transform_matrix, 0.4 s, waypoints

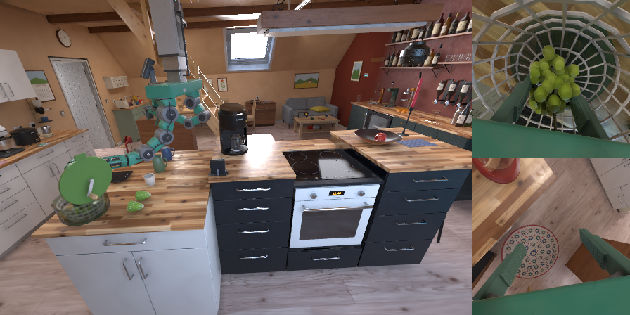R 461 -251 297, 42 0 -91, 86 -30 40, 104. L 361 740 49, 1 20 -98, -87 -48 -11, 64. Base. Camera -710 1474 753, 17 -89 -42, -98 -17 -4
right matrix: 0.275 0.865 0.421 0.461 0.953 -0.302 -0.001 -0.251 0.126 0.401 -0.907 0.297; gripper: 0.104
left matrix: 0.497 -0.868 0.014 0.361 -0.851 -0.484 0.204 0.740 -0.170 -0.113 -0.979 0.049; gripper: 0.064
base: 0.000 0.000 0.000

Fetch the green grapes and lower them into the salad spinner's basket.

right matrix: 0.275 0.865 0.420 0.461 0.953 -0.302 -0.001 -0.250 0.126 0.401 -0.907 0.297
left matrix: 0.497 -0.868 0.014 0.361 -0.851 -0.484 0.204 0.740 -0.171 -0.113 -0.979 0.050; gripper: 0.082
